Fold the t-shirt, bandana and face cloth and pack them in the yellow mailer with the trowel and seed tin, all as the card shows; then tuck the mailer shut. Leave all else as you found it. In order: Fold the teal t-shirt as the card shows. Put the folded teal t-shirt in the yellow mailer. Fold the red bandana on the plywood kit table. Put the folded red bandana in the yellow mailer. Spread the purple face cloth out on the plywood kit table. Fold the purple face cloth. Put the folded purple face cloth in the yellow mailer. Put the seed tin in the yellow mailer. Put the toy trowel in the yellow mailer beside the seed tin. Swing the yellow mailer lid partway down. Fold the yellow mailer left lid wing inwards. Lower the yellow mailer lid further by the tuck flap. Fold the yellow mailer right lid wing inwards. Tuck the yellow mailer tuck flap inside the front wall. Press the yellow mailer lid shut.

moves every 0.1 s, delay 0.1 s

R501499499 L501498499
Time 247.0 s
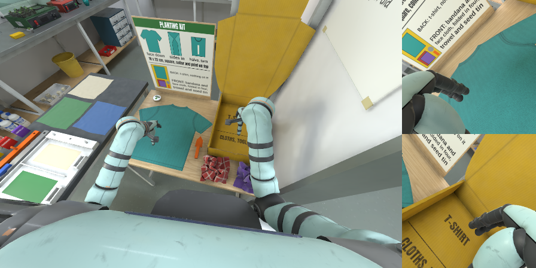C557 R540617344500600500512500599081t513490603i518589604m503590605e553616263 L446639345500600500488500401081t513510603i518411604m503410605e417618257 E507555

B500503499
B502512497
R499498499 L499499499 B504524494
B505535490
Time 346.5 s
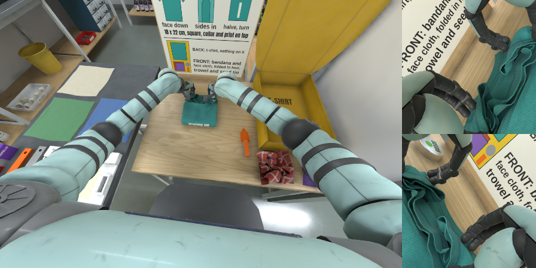C562 R512632377499600503475497597031t513518605i517561606m503561605e567583296 L484632380501600503453504412030t513482604i517439605m503439605e425592301 E507555

R495494493507497502500 L504495492503496499500
R495494492509497502500 L505496492503495498500
R496497491510496503500 L503498492504494498500
R498500491510496504500 L501500491504494498500
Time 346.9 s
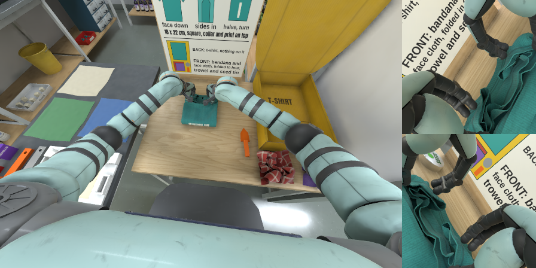C562 R510630375496599514471486595031t513518605i517561606m503561605e571586293 L486631378503600507459508409030t513482604i517439605m503439605e424595299 E507555

R499503491510496504500 L500503492504495498500
R500506491509497503500 L499506494504496498500
R500507493507497502500 L499508495503497499500
R500507495505498502500 L499506495503498499500
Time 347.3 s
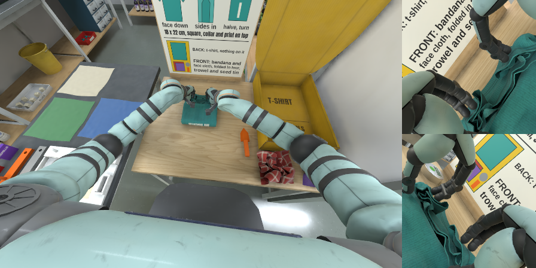C562 R509632372490596528467470590031t513518605i517561606m503561605e576592288 L485633375505599514467515407030t513482604i517439605m503439605e423600294 E507555

L499503497
hold
hold
hold
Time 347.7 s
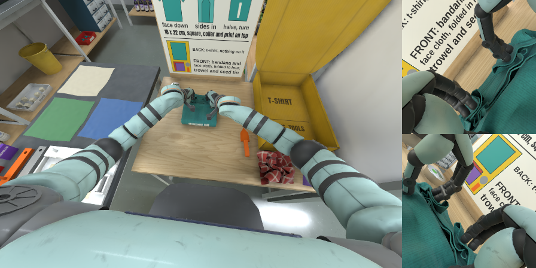C562 R509634371488594532466466588031t513518605i517561606m503561605e577594286 L485635374506598516469518407030t513482604i517439605m503439605e423601292 E507555

R500499498
hold
R500498500501500500500 L501498500501499500500
R501497501502500501500 L501498501502499500500
R501497502503500502500 L500497502503500499500
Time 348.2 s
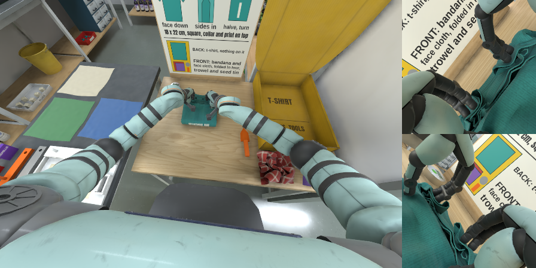C562 R509634371487594533466465587031t513518605i517561606m503561605e577595286 L485635375506598517469519407030t513482604i517439605m503439605e423602292 E507555

R501498503504500502500 L500497503504500498500
R501497504505500502500 L501497505506500498500
R502497506506500502500 L501497506506500498500
R502498507506500502500 L501497507506500498500
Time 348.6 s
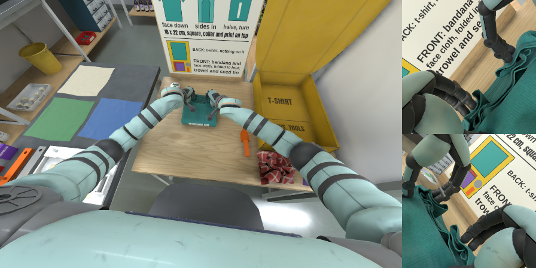C562 R510633373485591538467459585031t513518605i517561606m503561605e577596284 L486634377509597524470526408030t513482604i517439605m503439605e423602292 E507555

R502498508505500502500 L501497508506500498500
R502498510504500501500 L501498510506500498500
R502498512504500501500 L502498511506500498500
R502498514 L501498512505500499500
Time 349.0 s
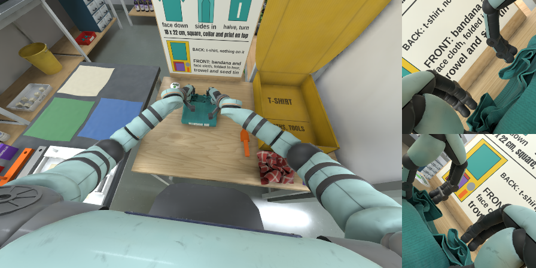C562 R510633377483588544468453582031t513518605i517561606m503561605e575597284 L486634381511594532471534410030t513482604i517439605m503439605e424602292 E507555

R502498515501500501500 L501498513503500499500
R502499515 L502498514503500499500
R502498515501500500500 L502498514
R502498514 L502499513502500500500
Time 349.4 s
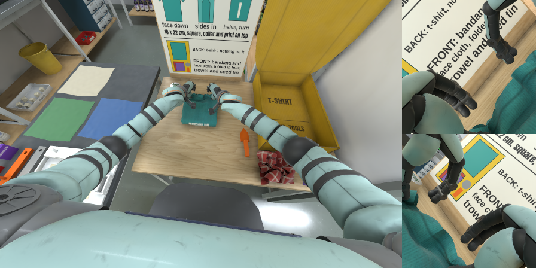C562 R511634385481587546469450581031t513518605i517561606m503561605e571594288 L487634388513592537471539413030t513482604i517439605m503439605e426601294 E507555

R502499513 L502498513
R502498511 L501498512
R502498509 L501498510
R501498508 L501498508
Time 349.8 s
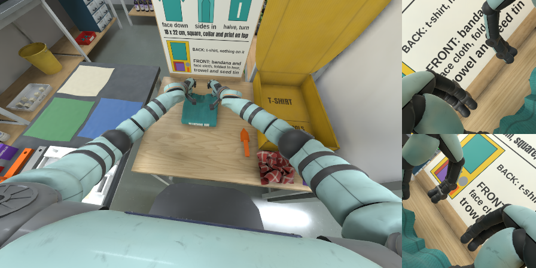C562 R512633391482587547469450581031t513518605i517561606m503561605e567590292 L487634395513591538471540413030t513482604i517439605m503439605e430598298 E507555

R501498506 L501499507
R501498503 L501499504
L501498500
hold
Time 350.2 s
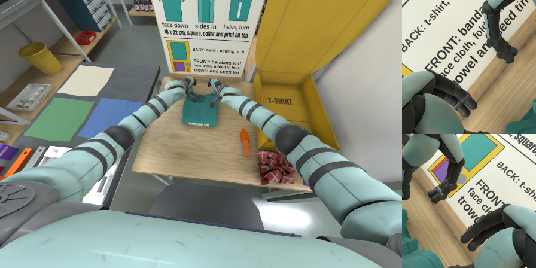C562 R512634394482587546469450581031t513518605i517561606m503561605e564587294 L488634397513591538471540413030t513482604i517439605m503439605e432596300 E507555

hold
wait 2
R500497498 L500497499
R500491498e497493500 L500491499e504495499
R501483499e493485498 L500483499501500499500e508488496
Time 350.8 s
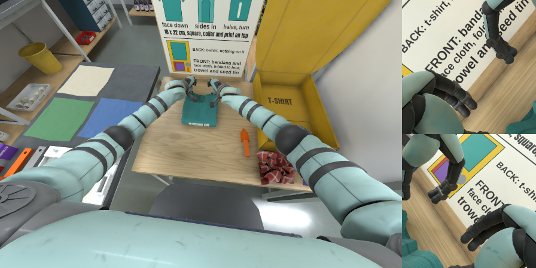C562 R512633394482587546469450581031t513518605i517561606m503561605e564587294 L488634397513591538471540413030t513482604i517439605m503439605e432596300 E507555

R501475498e489478496 L500476498e510481495
R500472497e490474496 L500471498e511477495
R500475497e490473498 L501474498e511476497
R500478498e490473499 L500479499e510477498
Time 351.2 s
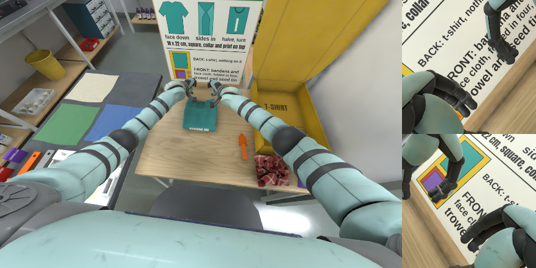C560 R513631398482586547469450581031t513518605i517561606m503561605e562588296 L488631401514591539471542414030t513482604i517439605m503439605e435598302 E507555

R500480498e489473499 L500480500e509477498
R500480498e489472499 L500480499e508476498
R500480498e488471500 L500480498e508476498
R500481497e487471500 L500481498e509476499
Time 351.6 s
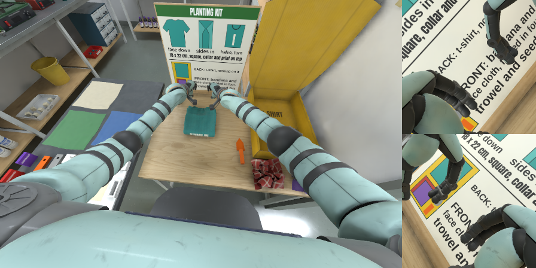C558 R513632401482587547469450581031t513518605i517561606m503561605e559585298 L489632404514591539471541414030t513482604i517439605m503439605e439597303 E507555

R500482497e486469501 L500482498e510476499
R500485497e477464503 L500486498500500501500e510476499
Re478473503 L500493499e509484500
Le506494501
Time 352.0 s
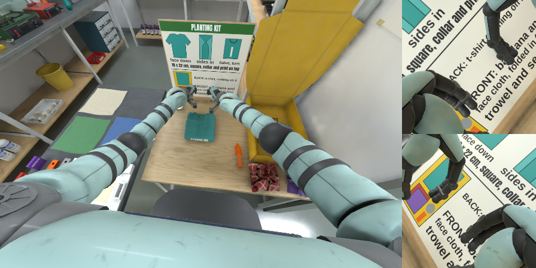C557 R513635404481586547468450580031t513518605i517561606m503561605e552582302 L489636408513591539471541414030t513482604i517439605m503439605e443598305 E507555

hold
hold
hold
R495500490498500500500 L500496498500500500500
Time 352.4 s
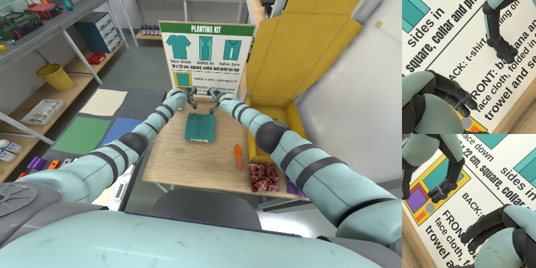C557 R513636404482587546469450581031t513518605i517561606m503561605e550579302 L489636408513591539471541413030t513482604i517439605m503439605e444597305 E507555

R496498486498501500500t500497500i500503500m500503500e520525488 L499495497
R500494485498503499500 L498494497499500500500
R499496481497504499500i500502500 L498493497
R495498477496505499500 L497492498500501500500
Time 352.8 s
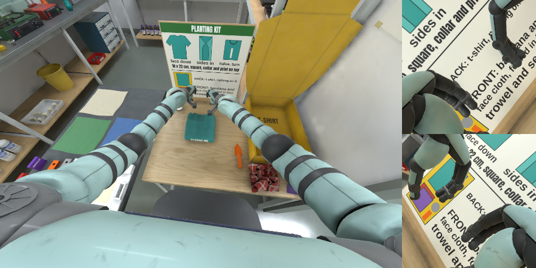C557 R512636400483588544470453583035t513516605i518563606m503563605e556588297 L488636407513592538471540413030t513482604i517439605m503439605e443597304 E507555

R493499473494505499500 L495491498499501500500
R491500471493506498500 L495490497499501501500
R490501469493507498500 L495490496499501501500
R491502468493507498500e497514484 L495490497499501500500
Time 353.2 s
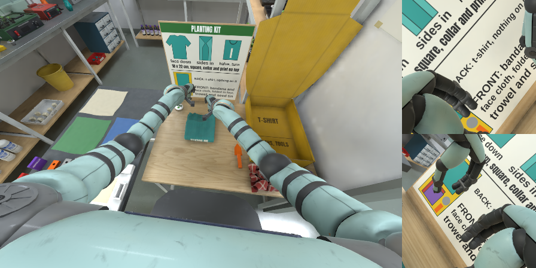C557 R509637387490593536477462590036t513515605i518564606m503564605e556600287 L486632406513592537470539413030t513482604i517439605m503439605e440597304 E507555

R490503468492507498500e501509490 L495489497499501500500
R490505469491507498500e500506493 L495489497
R489506471491507498500e498504495 L494489497499501500500
R489508472492507498500e496503495 L494489497499501501500
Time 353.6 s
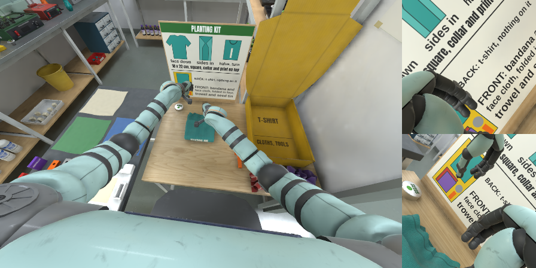C557 R505639373496597525487474596036t513515605i518564606m503564605e555606281 L484628406513593535468537413030t513482604i517439605m503439605e437597305 E507555

R489511473494508499500e495504494 L495489497499501501500
R490514476495508500500e497502496 L495489497499501500500
R491518478495507500500e498500500 L495490497499501500500
R492520481496506500500e498499502 L497491497
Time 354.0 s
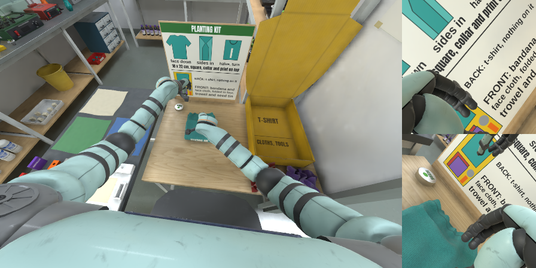C557 R500646362499599517499483599036t513515605i518564606m503564605e554608278 L481624405513593533467536413030t513482604i517439605m503439605e434596305 E507555

R494520484496505500500e498498502 L497492498499501500500
R495518487496504500500e497497503 L497493498
R496514490497504500500e497496504 L498493498
R497510492498503500500e498497505 L499495498500500501500
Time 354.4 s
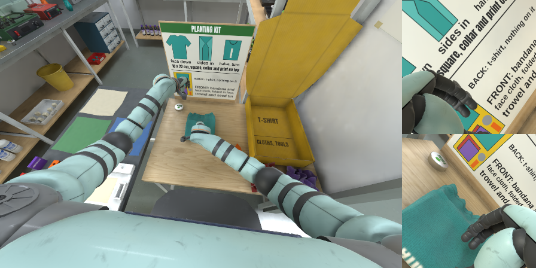C557 R498654356501599512505488599036t513515605i518564606m503564605e553607279 L480622404513594532466535413030t513482604i517439605m503439605e432596305 E507555

Re499498503
hold
hold
hold
L500498499
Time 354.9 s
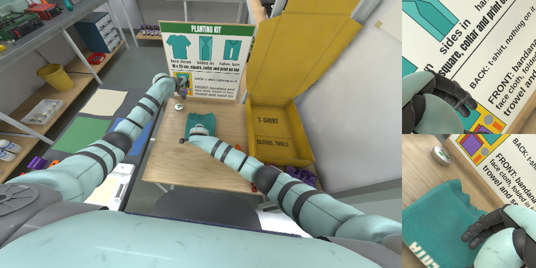C557 R497657354501599510508490599036t513515605i518564606m503564605e553606280 L479621404513594532466534413030t513482604i517439605m503439605e432596305 E507555

R500499499t500503500i500497500m500498500
R500502499t500504500m500499500
R500505500500501500500t500502500i500498500m500499500e499496505
R500509500m500499500e499493509
R501512501499502500500e498491510
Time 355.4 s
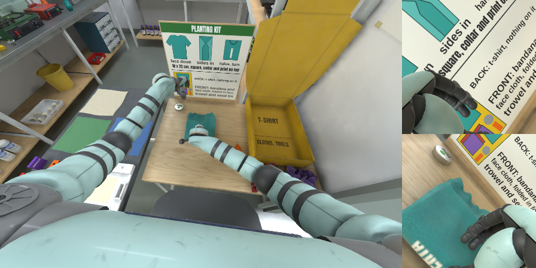C557 R496659354501599510509490599032t513518605i517561606m503563605e552606280 L479621404513594532466534413030t513482604i517439605m503439605e432596305 E507555

R501514501499502501500m500499500e496491510
R501515500e495492509
R501513499500501500500e495493507
R501510499e494495505
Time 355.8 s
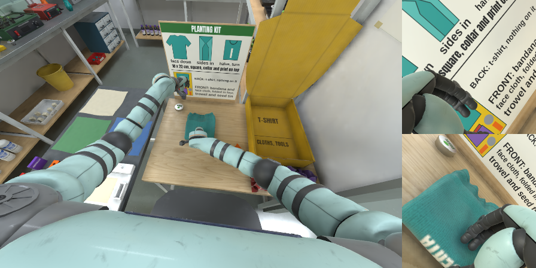C557 R496666355501600509511491599031t513518605i517561606m503561605e551602284 L479621404513594532466534413030t513482604i517439605m503439605e432596305 E507555

R500505499
hold
R501499499
hold
hold
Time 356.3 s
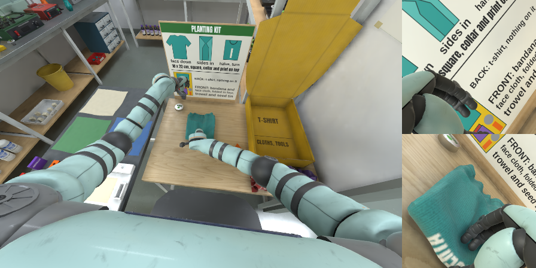C557 R496669355501600509512491599031t513518605i517561606m503561605e550601285 L479621404513594532466534413030t513482604i517439605m503439605e432596305 E507555

hold
R501499499
Ri501500499
R501499499
R501500499
hold
hold
Ri500500501
hold
Ri499500501
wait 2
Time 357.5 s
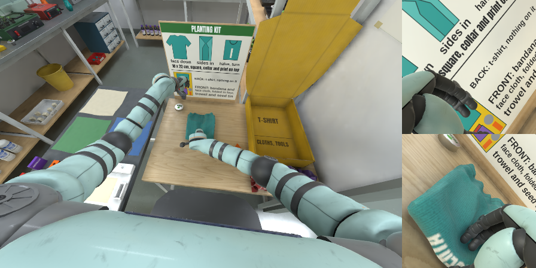C557 R496669355501600509511491599031t513518605i518561606m503561605e550601285 L479621404513594532466534413030t513482604i517439605m503439605e432596305 E507555

Rt500504500i500495500m500496501
R501499500t500505500i500493500m500495500
R501499501t500505500i500493500m500495500
R501500502t500505500i500493500m500494500
R501499502t500505500i500493500m500495500
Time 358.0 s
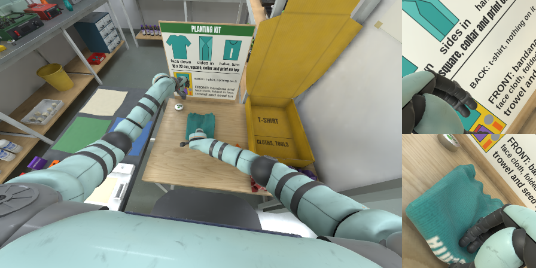C557 R496669356501600509511491599023t513521605i517555606m504558605e549601286 L479621404513594532466534413030t513482604i517439605m503439605e432596305 E507555

R501499501t500505500i500492499m500495500
R501499501t500506500i500492499m500495500
R501499502t500506500i500492499m500495500
R501499502t500506500m500495500
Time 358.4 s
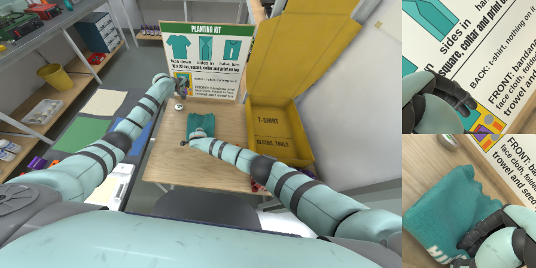C557 R497669357501600509511491599010t513526605i518547606m504552605e549600286 L479621404513594532466534413030t513482604i517439605m503439605e432596305 E507555

R501499501t500507499i500493499m500495500
R501500501t500509499i500494498m500495500
R501499502t500504499i500494498m500494500
Ri500498499m500494499
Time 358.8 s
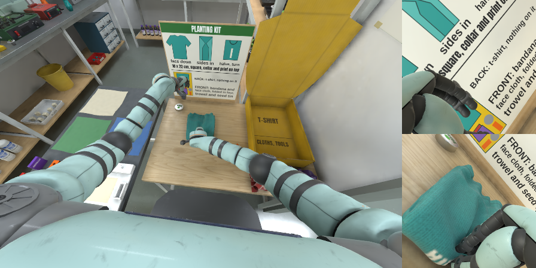C557 R497669358501600509511491599005t513528606i518542606m504547606e548600287 L479621404513594532466534413030t513482604i517439605m503439605e432596305 E507555

Rm500494499
Rm500494499
Rt500507498i500499499m500498499
Rt501514496i499495498m500498498
Rt502519494i499492496m500496497
Rt502523492i498490495m501494497
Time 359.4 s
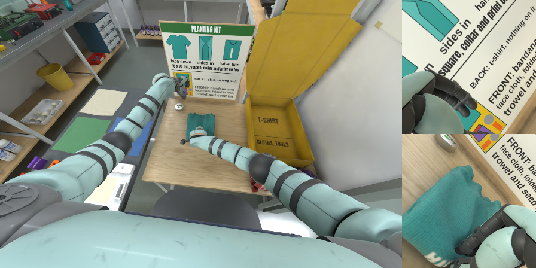C557 R497669359501600509511491599002t512526606i518539604m503543605e548599287 L479621404513594532466534413030t513482604i517439605m503439605e432596305 E507555

hold
Ri497492496
hold
hold
R500497500i496494497
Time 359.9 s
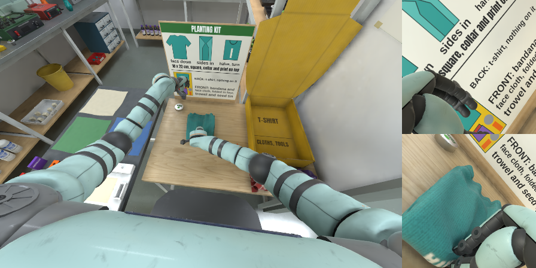C557 R497669359501600509512491599000t512526606i520536603m504542605e548599287 L479621404513594532466534413030t513482604i517439605m503439605e432596305 E507555

R500495500e502496504
R501492500e504495506
R501490501e505495506
R501489501t504521493e504496504
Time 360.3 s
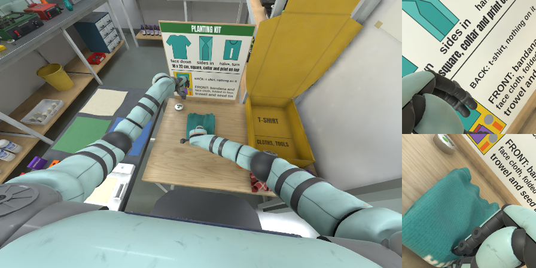C557 R497667359501600509512491599000t510528605i520536603m504542605e549598288 L479621404513594532466534413030t513482604i517439605m503439605e432596305 E507555

R501489500
R501491500
R501493500
R501495499
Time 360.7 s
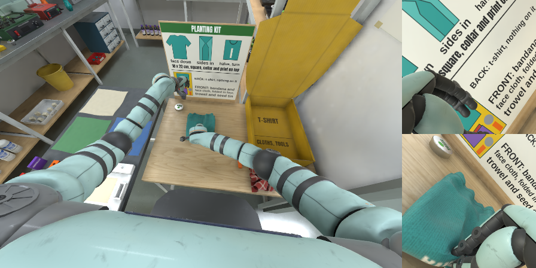C557 R497663360501600509512491599000t510529605i520536603m504542605e551597289 L479621404513594532466534413030t513482604i517439605m503439605e432596305 E507555

hold
hold
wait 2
R501494501499500500500
R501490502
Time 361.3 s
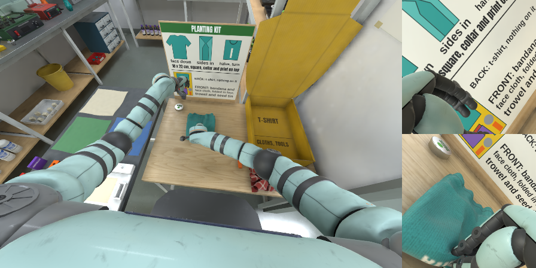C557 R497663360501600509512491599000t510529605i520536603m504542605e551597289 L479621404513594532466534413030t513482604i517439605m503439605e432596305 E507555

R501486503
R501483504
R501481505499500501500
R502480505
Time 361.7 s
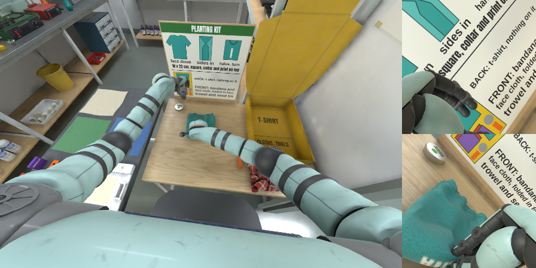C557 R497657362501600508512492599000t510529605i520536603m504542605e552596291 L479621404513594532466534413030t513482604i517439605m503439605e432596305 E507555

R502479506499500500500
R502479506
R501480505499500500500e502491508
R501482504e501491508
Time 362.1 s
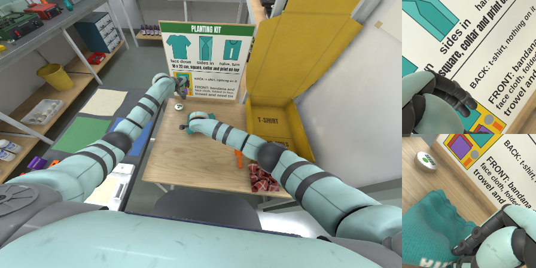C557 R498648365500600506512494599000t510529605i520537604m504542605e554594293 L479621404513594532466534413030t513482604i517439605m503439605e432596305 E507555

R501485503
R502489502
R501493501
hold
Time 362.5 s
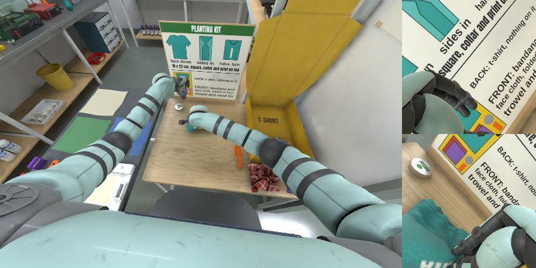C557 R498643366500600505512495599000t510529605i520537604m504542605e555591295 L479621404513594532466534413030t513482604i517439605m503439605e432596305 E507555

hold
hold
R501502497
R501505495
R500507494
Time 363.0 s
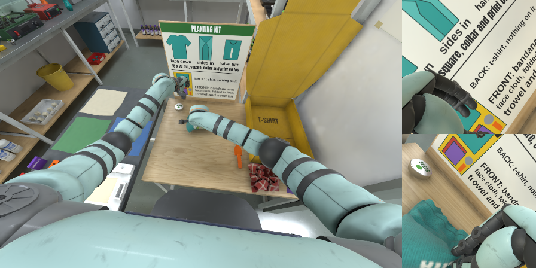C557 R498643366500600505512495599000t510529605i520537604m504542605e555591295 L479621404513594532466534413030t513482604i517439605m503439605e432596305 E507555

R500509493
R500511491
R500513490
R500514490501500500500
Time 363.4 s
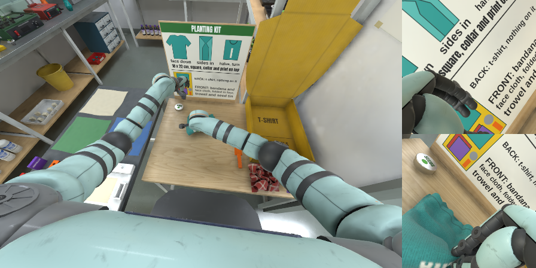C557 R498648364500600505512495599000t510529605i520537604m504542605e554593293 L479621404513594532466534413030t513482604i517439605m503439605e432596305 E507555

R499515489
R499515489
R499516488
R499515488501500500500
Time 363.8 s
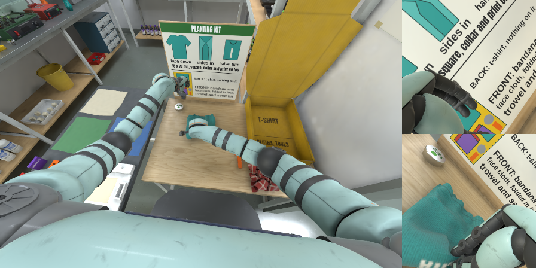C557 R497655360501600506512494599000t510529605i520537604m504542605e554597290 L479621404513594532466534413030t513482604i517439605m503439605e432596305 E507555

R500514488
R500513488e500504496
R500512489501500500500e499503497
R500511490
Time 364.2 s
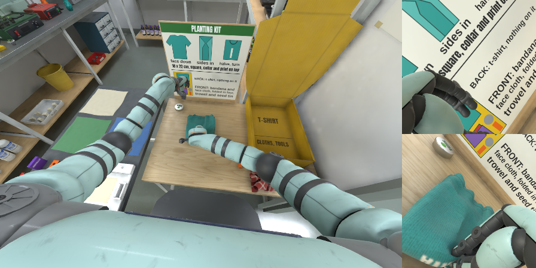C557 R496663355501600507511493599000t510529605i520537604m504542605e553600287 L479621404513594532466534413030t513482604i517439605m503439605e432596305 E507555

R500509491
R500506493
R500504494
R500502495
